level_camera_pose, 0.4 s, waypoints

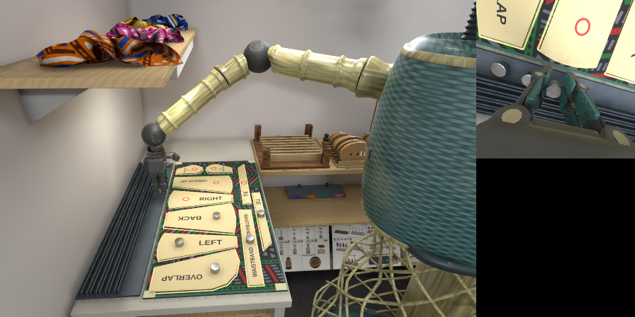R -302 654 970, -1 100 1, 7 1 -100, 26. Base. Camera 1490, 1 47 88, 100 -1 0
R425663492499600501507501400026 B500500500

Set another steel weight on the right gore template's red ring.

R447663491500600501507501400018
